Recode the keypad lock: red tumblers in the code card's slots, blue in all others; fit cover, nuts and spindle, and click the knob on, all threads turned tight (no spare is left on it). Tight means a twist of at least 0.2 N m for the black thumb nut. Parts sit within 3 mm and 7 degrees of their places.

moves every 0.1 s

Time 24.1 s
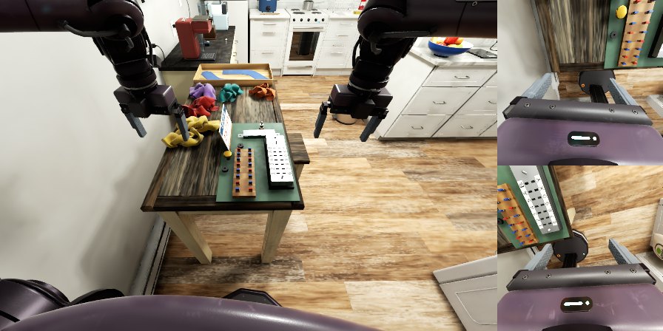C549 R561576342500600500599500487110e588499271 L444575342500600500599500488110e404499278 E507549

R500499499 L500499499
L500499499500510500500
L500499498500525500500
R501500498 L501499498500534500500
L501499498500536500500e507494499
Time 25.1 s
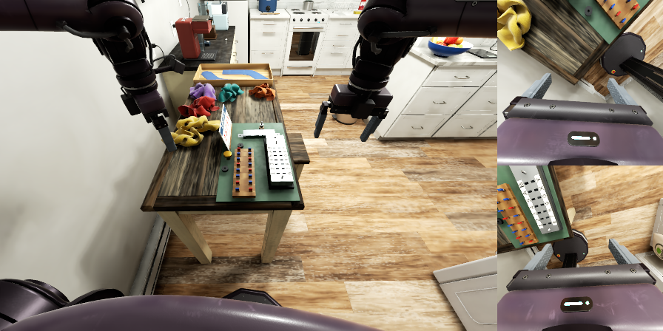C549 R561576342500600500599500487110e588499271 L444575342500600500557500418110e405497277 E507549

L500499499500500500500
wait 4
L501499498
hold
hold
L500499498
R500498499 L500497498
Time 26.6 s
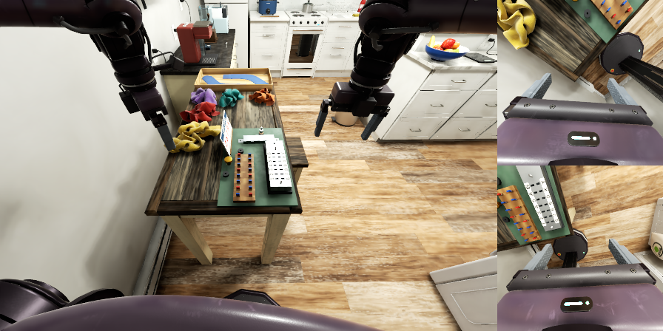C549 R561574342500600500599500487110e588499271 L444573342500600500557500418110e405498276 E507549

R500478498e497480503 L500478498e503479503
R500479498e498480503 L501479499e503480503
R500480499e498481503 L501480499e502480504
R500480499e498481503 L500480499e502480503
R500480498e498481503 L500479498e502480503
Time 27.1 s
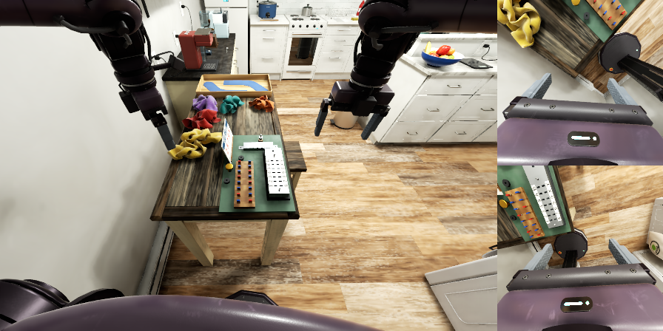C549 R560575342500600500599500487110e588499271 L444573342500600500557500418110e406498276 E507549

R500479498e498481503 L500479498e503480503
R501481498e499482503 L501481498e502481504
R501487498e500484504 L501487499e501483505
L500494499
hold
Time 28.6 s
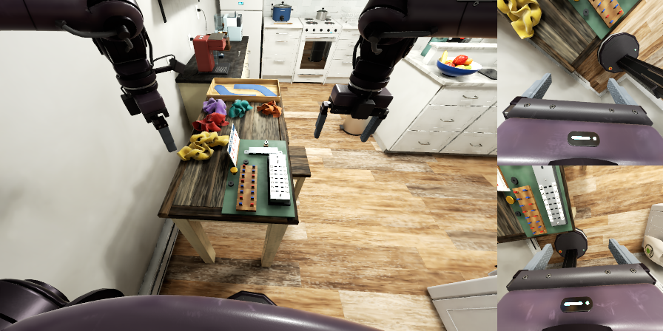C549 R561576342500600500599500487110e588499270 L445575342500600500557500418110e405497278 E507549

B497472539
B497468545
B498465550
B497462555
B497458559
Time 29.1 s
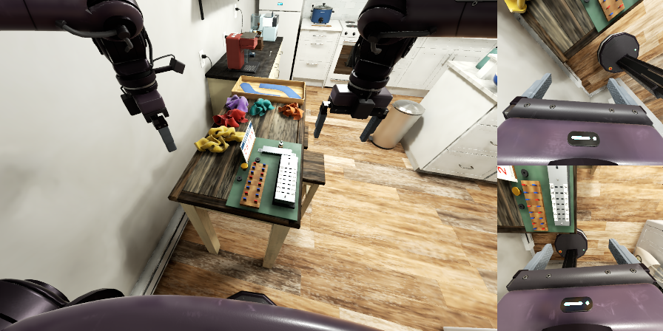C549 R561576342500600500599500487110e588499269 L444575342500600500557500418110e405497279 E507549

B497455563
B497452568
B497449572
B497447574
B497445577
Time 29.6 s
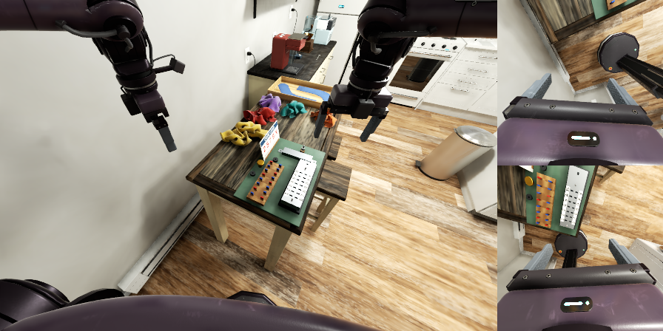C549 R561576342500600500599500487110e587499269 L444575342500600500557500418110e404497280 E507549

B496444580
B496442582
B497441582
B497440584
B497440584
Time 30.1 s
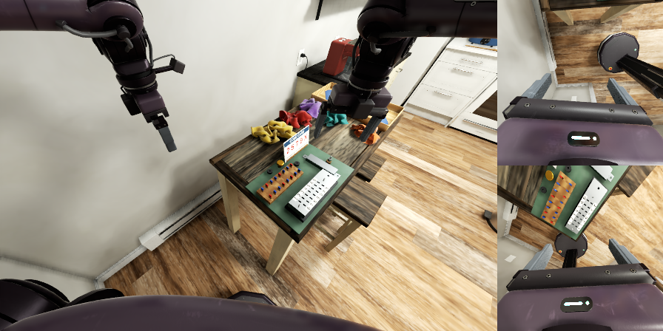C549 R561576342500600500599500487110e587499269 L444575342500600500557500418110e404497281 E507549

B497441584
B497441584
B497441583
B497442581
B497444579
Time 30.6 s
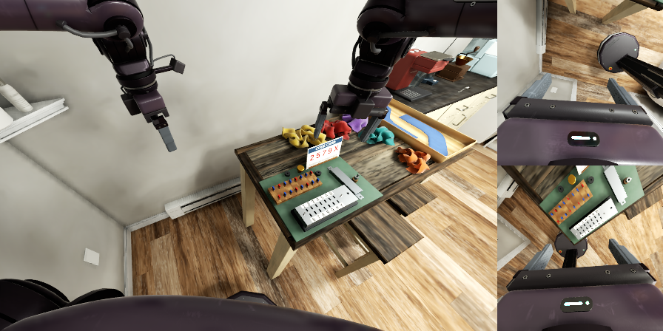C549 R560576342500600500599500487110e587499269 L444575342500600500557500418110e404497281 E507549

B497446577
B497447574
B497450571
B497453568
B497455563
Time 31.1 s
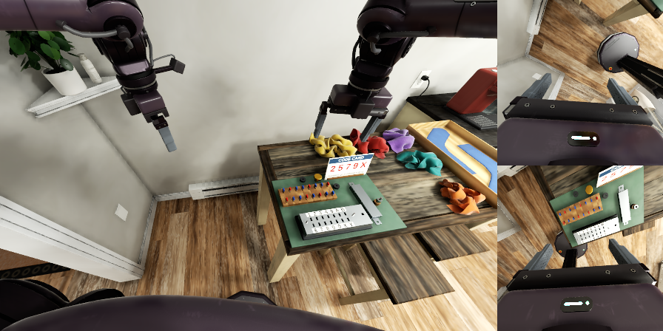C549 R560576342500600500599500487110e587499270 L444575342500600500557500418110e404497280 E507549

B497458559
B497462554
B497466549
B497469544
B497473539
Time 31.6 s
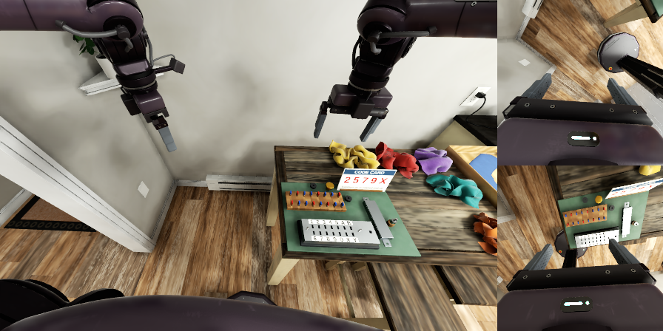C549 R560576342500600500599500487110e587499270 L444575342500600500557500418110e404497278 E507549

B498477533
B498481526
B498485520
B499490514
B499494509
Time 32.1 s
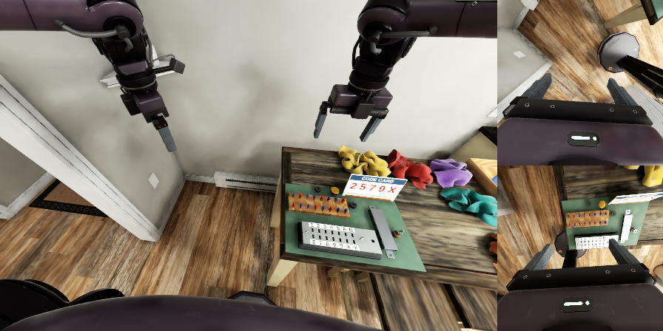C549 R560576342500600500599500487110e588499271 L444575342500600500557500418110e404497277 E507549

hold
hold
hold
hold
hold
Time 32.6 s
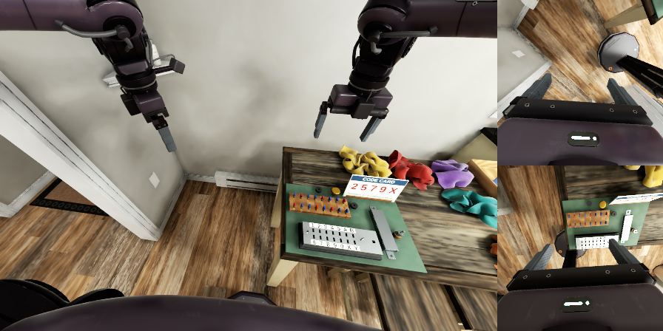C549 R560576342500600500599500487110e589499271 L444575342500600500557500418110e405497276 E507549

hold
E495500
E475499
E444499
E410498
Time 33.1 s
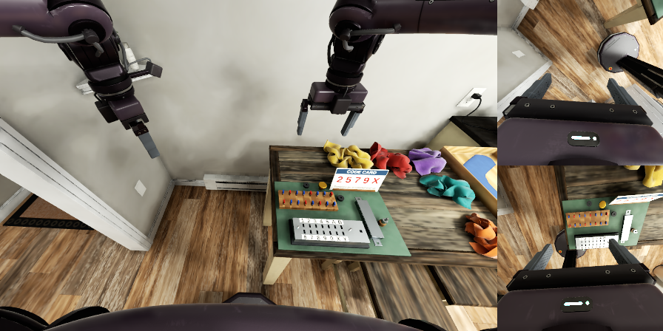C549 R545576349500600500600500501110e582499283 L430575333500600500568500427110e400497263 E499549

E385498
E372497
E377498
E397498
E430499
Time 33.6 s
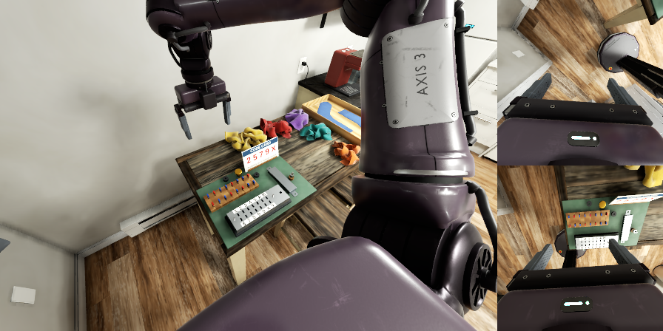C548 R467576353500600500580500560110e536499321 L383575272500600500598500481110e400498198 E463548

hold
hold
hold
hold
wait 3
R502500498
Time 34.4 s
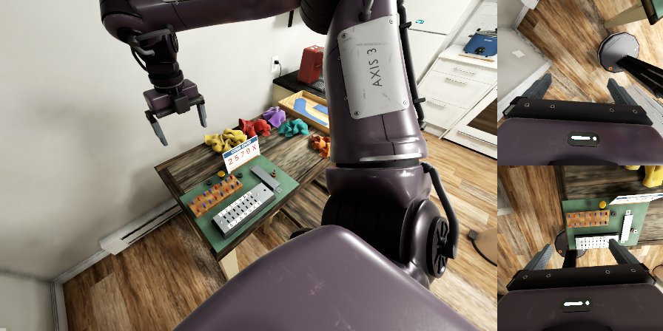C548 R456576349500600500575500566110e528499324 L380575262500600500599500489110e403498189 E458548

R504502497
R508507495
R513513492
R518519490
R521524488
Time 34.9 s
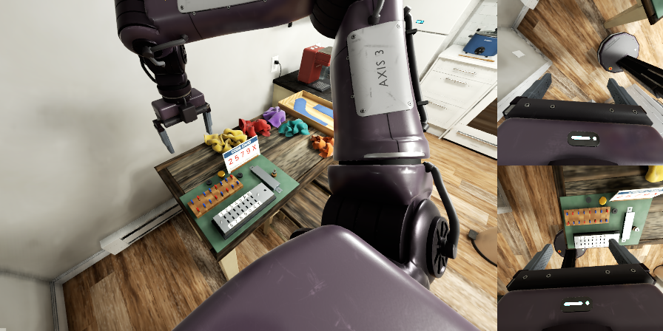C548 R461582346500600500575500566110e534501327 L380575262500600500599500489110e403498189 E458548

R521528487500501500500
R520531486e515512510
R520533486e514512509
R521534486e514519513
R521534487e514524516
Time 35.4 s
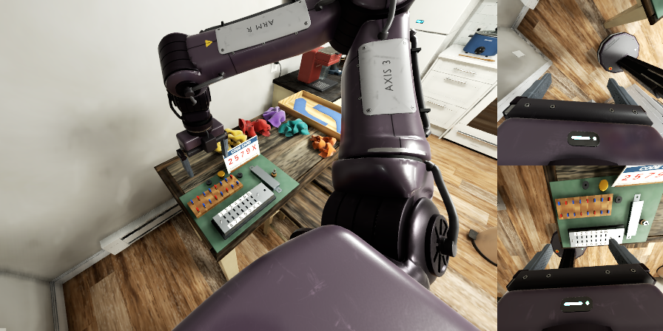C548 R472600339500600500575500566110e544509333 L380575262500600500599500489110e403498189 E458548

R521533487
R520531487500501500500
R520529487e512523510
R517524488e511522509
R514520491
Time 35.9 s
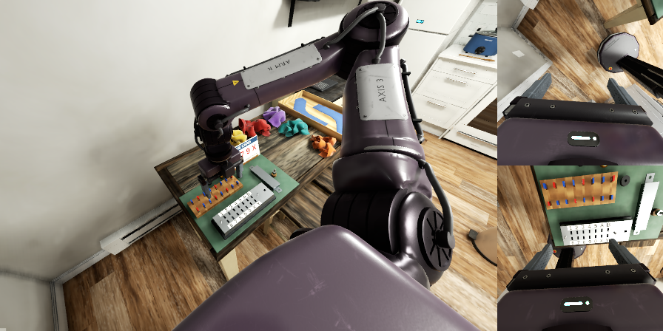C548 R482616333500600500576500565110e551521338 L380575262500600500599500489110e403498189 E458548

R509514494
R505509496
R502504498
hold
hold
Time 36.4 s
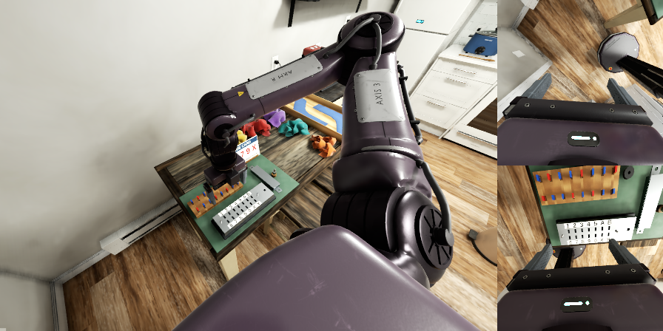C548 R484621331500600500576500565110e552523339 L380575262500600500599500489110e403498189 E458548

hold
hold
hold
R501499498
hold
R501499499
hold
hold
R501499499
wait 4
R500499501500500500460
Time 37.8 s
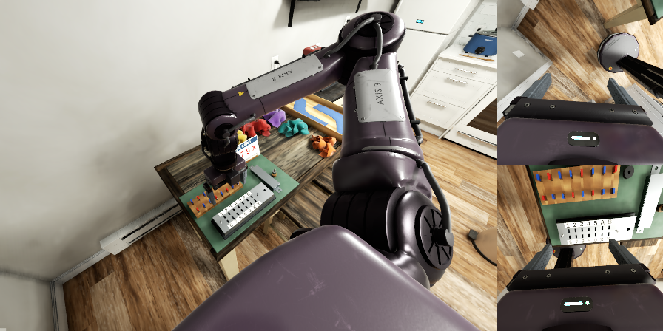C548 R484621331500600500576500565110e552523339 L380575262500600500599500489110e403498189 E458548

R499499504500500500460
R496500511500500500460
R493500517e495509505
R492501521500500501460
R491504523500500501460
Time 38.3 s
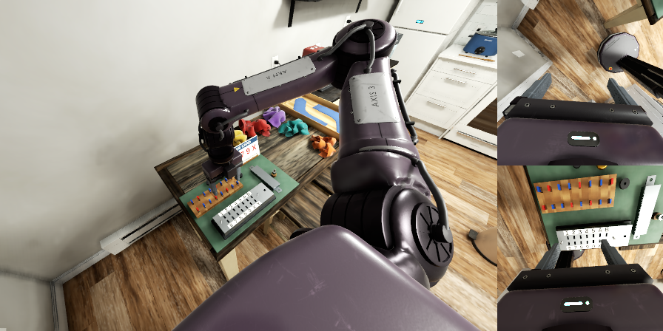C548 R481621338500600500576500565073e551526341 L380575262500600500599500489110e403498190 E458548

R490510524501500500460
R490517524501500500460
R490523524500500500460e482514506
R491528524500500500464e482520507
R490532523e482524507
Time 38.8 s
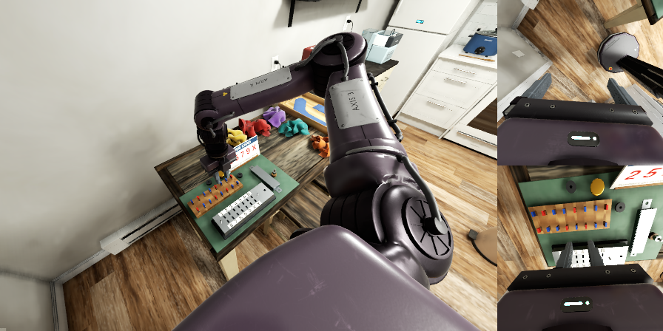C548 R476632352500600500576500565021e543532343 L380575262500600500599500489110e403498189 E458548

R491533523e482526506
R491533522
R492532520
R494528514
R497524507
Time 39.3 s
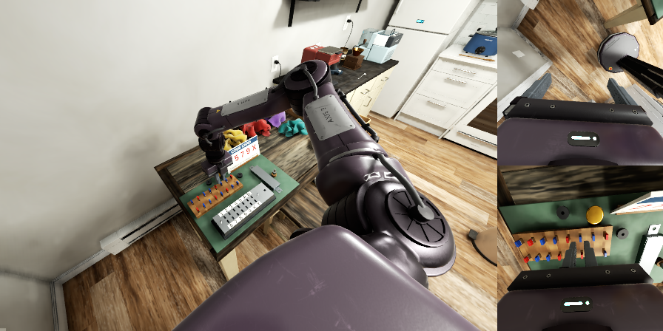C548 R471650363500600500576500565014e533543345 L380575262500600500599500489110e403497189 E458548

R500517502
R501510500
R501504499
hold
hold
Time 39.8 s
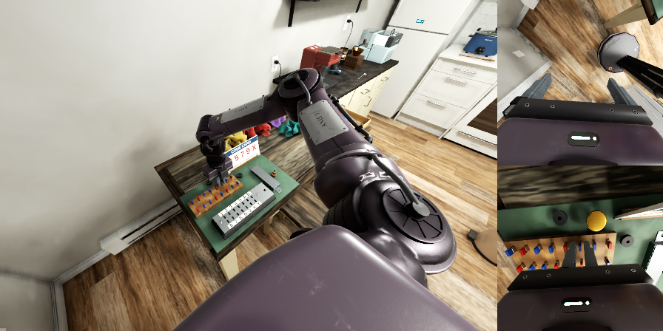C548 R470655364500600500576500565014e532546345 L380575262500600500599500489110e403498189 E458548

hold
R500499500500500500486
hold
R501499499
hold
hold
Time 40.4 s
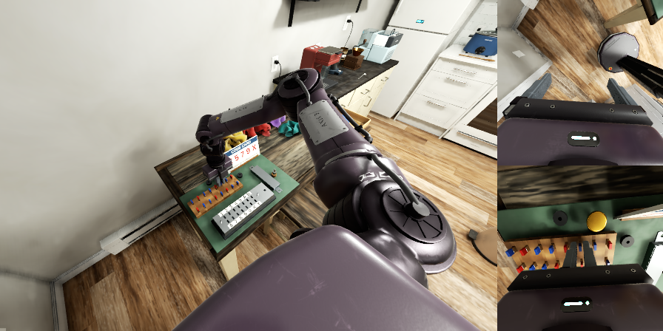C548 R470655364500600500576500565005e532546345 L380575262500600500599500489110e403498189 E458548

hold
hold
hold
R501495499
R501489499
R502480498e501488499
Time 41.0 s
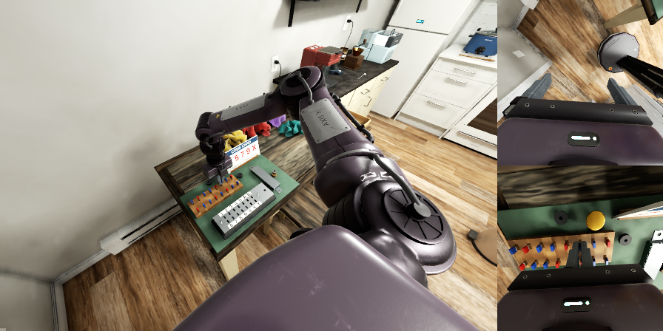C548 R471652364500600500576500565004e532545345 L380575262500600500599500489110e403497189 E458548

R503472497
R509470493
R520474486
R531482480
R539491476
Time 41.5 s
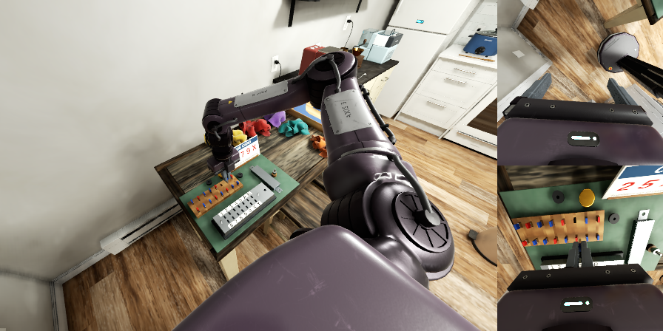C548 R481639358500600500576500565004e545538345 L380575262500600500599500489110e403497189 E458548

R543498473e541500495
R544500471e542502492
R542501472500500500500
R539502473e540516488
R531506479
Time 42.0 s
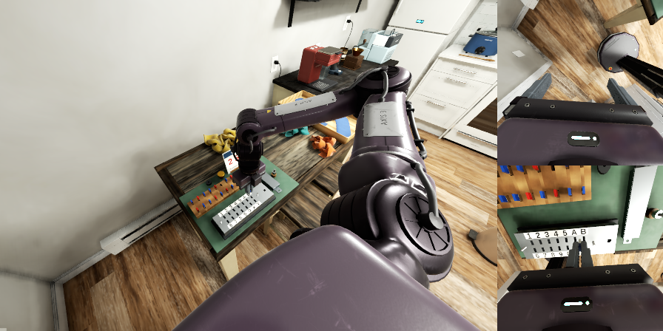C548 R502641343499600500576500565004e569543339 L380575262500600500599500489110e403498189 E458548

R521513486
R511515493
R504514497
R500509499
R500503499
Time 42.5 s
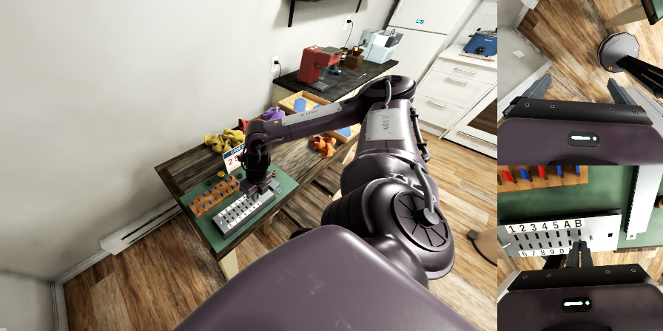C548 R507648341500600500576500565004e573546337 L380576262500600500599500489110e403498189 E458548

hold
hold
hold
hold
R499499499
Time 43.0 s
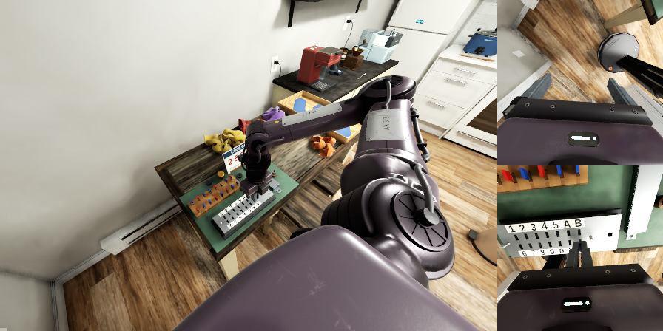C548 R506647341500600500576500565004e573547338 L380575262500600500599500489110e403498189 E458548

hold
hold
R500506499e499507501
R500512498500500500510e498511502
R500509499
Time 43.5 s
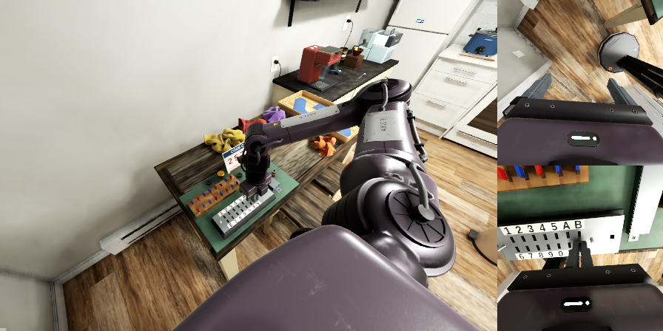C548 R506650341500600500576500565004e573548338 L380575262500600500599500489110e403498190 E458548

hold
hold
hold
hold
hold
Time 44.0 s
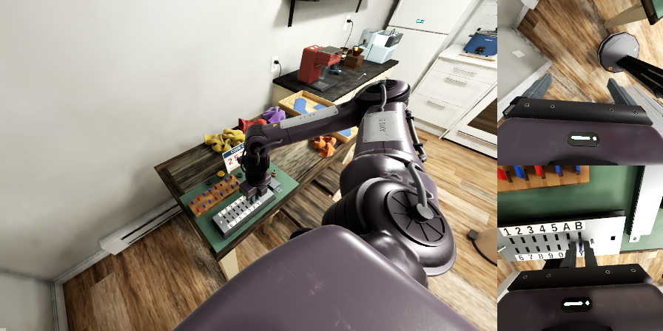C548 R506650341500600500576500565014e573549338 L380575262500600500599500489110e403497190 E458548

R501494498
R500488499
R497485503
R493486508
R484491518
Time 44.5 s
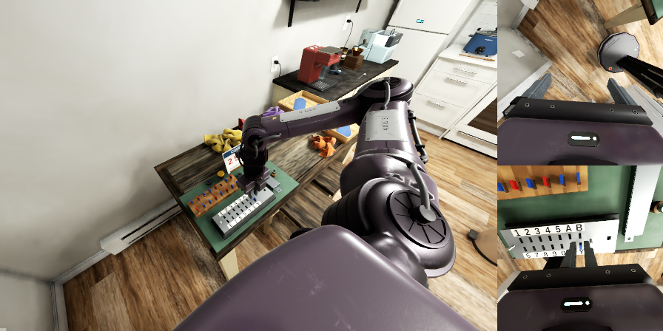C548 R504644344500600500576500565014e572547338 L380575262500600500599500489110e403498190 E458548

R478497527
R475500532
R473499533e467495511
R473499533e464495510
R474500532e465497508
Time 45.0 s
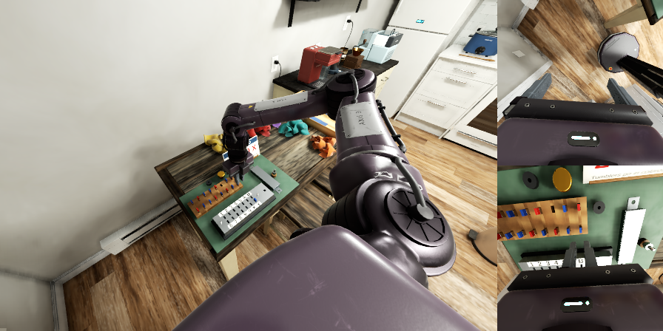C548 R490645362500600500576500565014e557546343 L380575262500600500599500489110e403498189 E458548

R475505530e463502506
R478510528e466505505
R484515520
R491520511
R498519503
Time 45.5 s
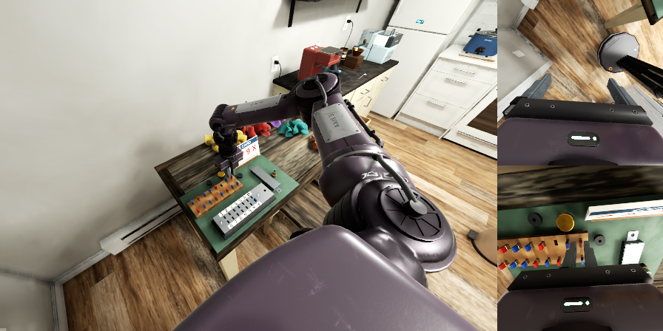C548 R481653373501600500576500565014e542549345 L380576262500600500599500489110e403498189 E458548

R501512500
R501506499
hold
hold
hold
R501499499500500500486
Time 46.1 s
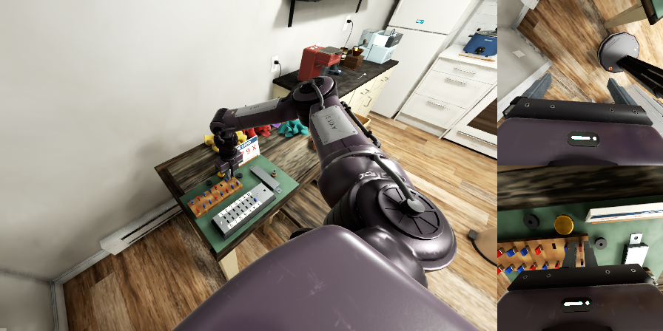C548 R481656373500600500576500565014e540551346 L380575262500600500599500489110e403498189 E458548

hold
hold
hold
hold
hold
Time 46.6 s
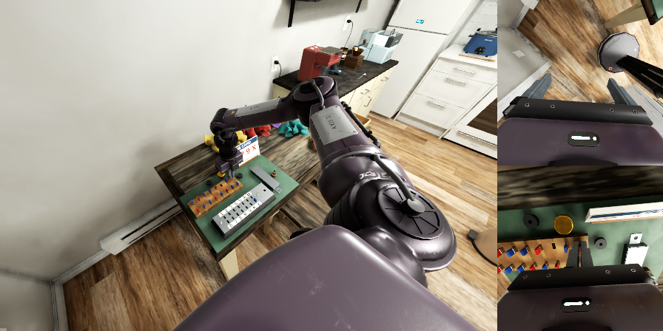C548 R481655373500600500576500565004e540551346 L380575262500600500599500489110e403498189 E458548

R500495499
R500488499
R501480498
R502473496
R506470490
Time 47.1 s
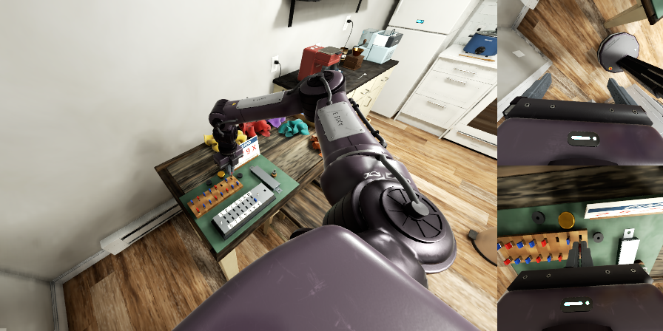C548 R481646372500600500576500565004e543547345 L380575262500600500599500489110e403498189 E458548

R512473480e519488498
R518482469e526490496
R523492462e529497495
R527498457e530502494
R526499456e529503493
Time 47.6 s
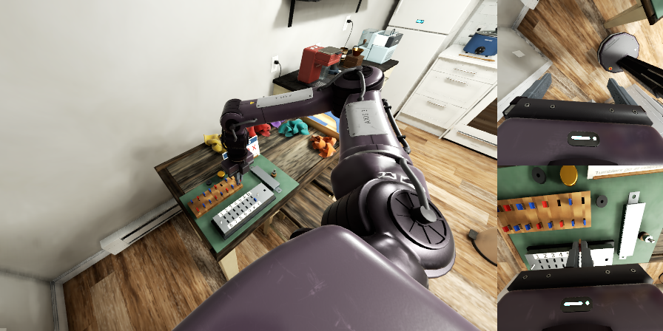C548 R492640354500600500576500565004e559544343 L380575262500600500599500489110e403498189 E458548

R525501457e527504492
R523502461500501500500e524505492
R519506468e516506494
R512513479e508506498
R506516488e500505501
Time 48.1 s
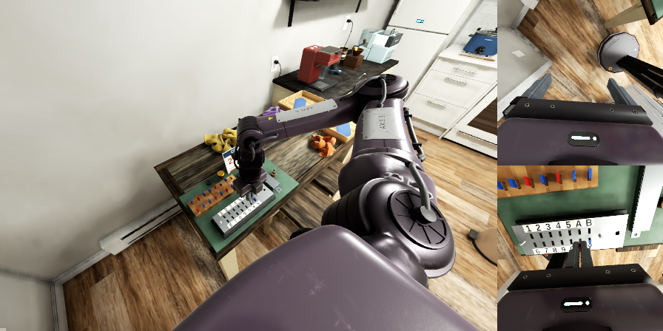C548 R502643338500600500576500565004e570547339 L380575262500600500599500489110e403498190 E458548

R502514495e497503502
R501509499e495501502
hold
hold
hold
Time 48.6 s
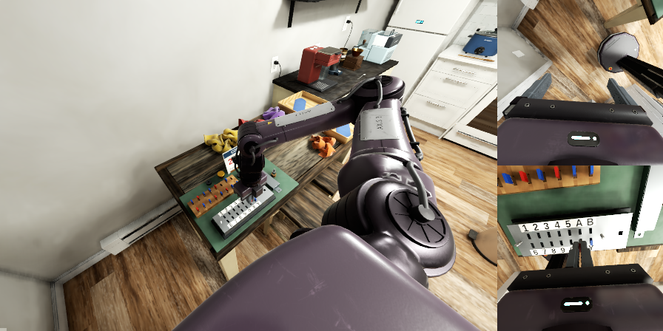C548 R502646338500600501576500565004e569547340 L379575262500600500599500489110e403498190 E458548

hold
R501501499
R501498499
R501497499
hold
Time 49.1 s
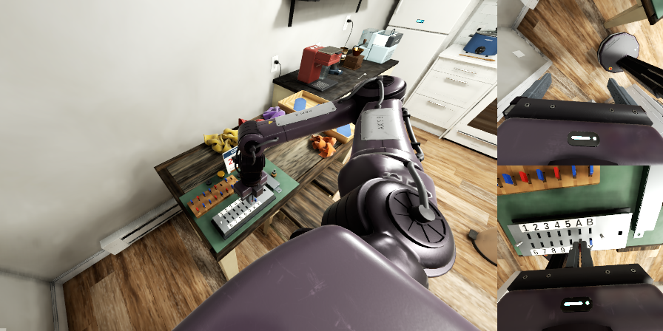C548 R502645337500600500576500565004e570547339 L380575262500600500599500489110e403498189 E458548

hold
hold
hold
R500499500
hold
hold
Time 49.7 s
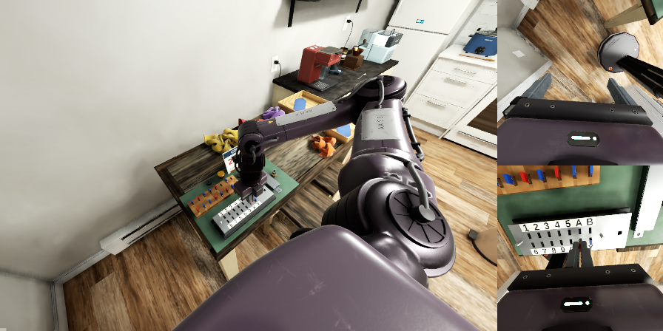C548 R502645337500600500576500565004e570547339 L380575262500600500599500489110e403498189 E458548

hold
R501500499500499500500
hold
R501503499
R501506499
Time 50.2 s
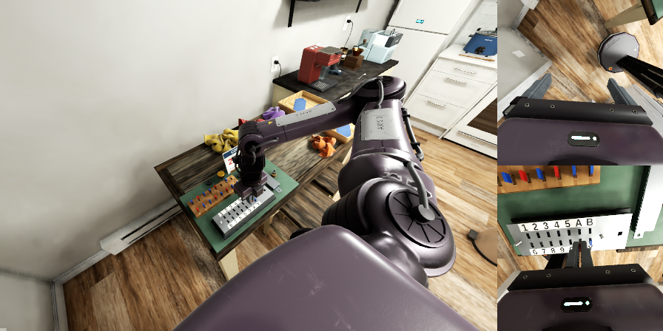C548 R502646337500600500576500565004e570547339 L380575262500600500599500489110e403498189 E458548

hold
hold
hold
R501506499
R500512499500500500510
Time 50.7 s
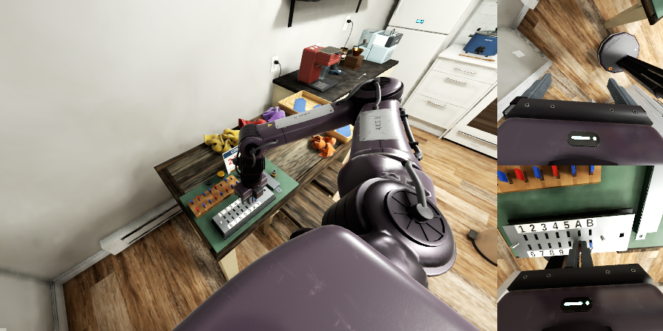C548 R502649338500600500576500565004e569548340 L380575262500600500599500489110e403498190 E458548

R500509499
R500503499
hold
hold
hold
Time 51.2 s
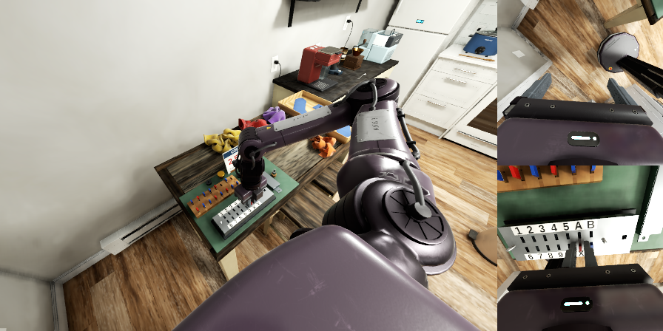C548 R502651337500600500576500565014e569549340 L380575262500600500599500489110e403498189 E458548

R501498499
R501493499
R500488500
R496486503
R493487507
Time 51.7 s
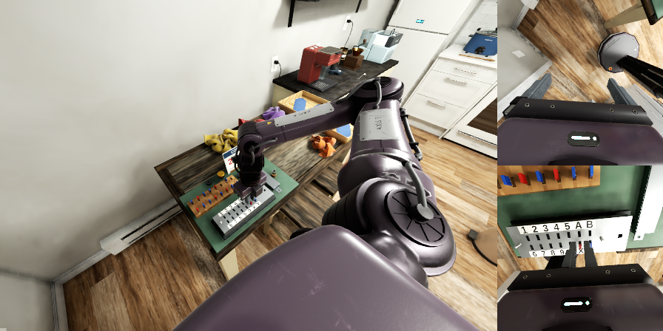C548 R501646339500600500576500565014e569548340 L380575262500600500599500489110e403498189 E458548

R485492516
R478497524
R475499528e470495510
R473500530e468495509
R474505529e467497507
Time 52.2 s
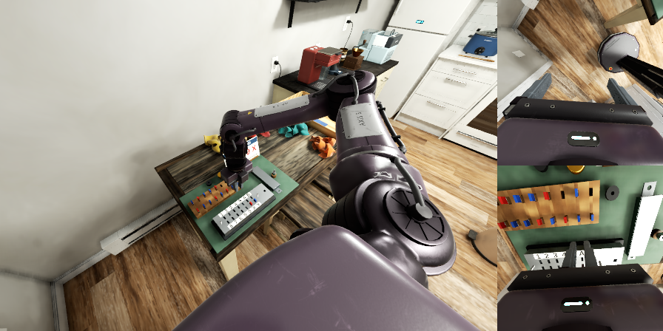C548 R489646353500600500576500565014e557546343 L380576262500600500599500489110e403497189 E458548

R478510525e469503506 Le501503503
R485514518
R492520509
R498520503
R500513501
